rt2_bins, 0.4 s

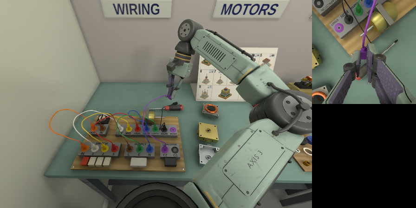R 675 -57 155, -24 21 -95, 63 78 1, 10. Base. Camera 239 2 504, 73 2 -69, 2 -100 0

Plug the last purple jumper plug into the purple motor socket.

0 82 91 116 172 178 67 255 128 128 128
